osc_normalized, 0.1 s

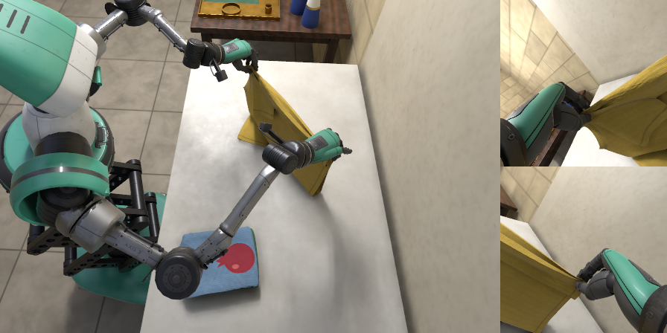R 703 -203 226, 44 12 -89, 85 25 46, 1, tips 16 35 124, 21 52 126, 5 51 126, -12 46 122, -28 88 110. L 595 161 225, 44 13 -89, -85 -25 -46, 0, tips 16 -39 125, 24 -54 126, 5 -54 126, -12 -48 122, -28 -49 109. Camera 340 -643 974, 17 51 -85, 96 -28 2

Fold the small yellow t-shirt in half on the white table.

[0.041, 0.013, -0.034, 0.000, 0.000, 0.000, 1.00, 0.000, 0.000, 0.000, 0.000, 0.000, 0.000, 0.000, 0.000, 0.000, 0.000, 0.000, 0.000, 0.000, 0.000, 0.000, 0.035, 0.010, -0.035, 0.000, 0.000, 0.000, 1.00, 0.000, 0.000, 0.000, 0.000, 0.000, 0.000, 0.000, 0.000, 0.000, 0.000, 0.000, 0.000, 0.000, 0.000, 0.000]
